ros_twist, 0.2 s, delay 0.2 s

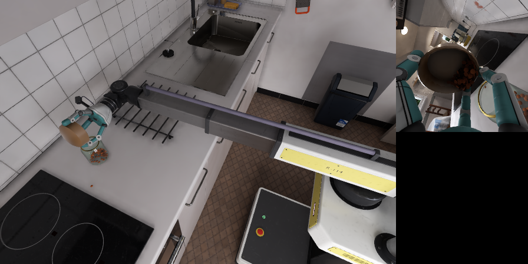R 967 276 1057, 0 100 -5, 1 -5 -100, 78, tips 0 -82 142, 18 23 149, -17 23 149. Camera 403 500 1641, 27 -56 -78, -91 -42 -1

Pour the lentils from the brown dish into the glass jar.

twist: {linear: {x: 0.000, y: 0.000, z: 0.000}, angular: {x: 0.00, y: 0.00, z: 0.00}}
gripper: {position: 0.063}
thumb: {thumb_x: 0.000, thumb_y: 0.000, thumb_z: 0.000}
index: {index_x: 0.000, index_y: 0.000, index_z: 0.000}
middle: {middle_x: 0.000, middle_y: 0.000, middle_z: 0.000}
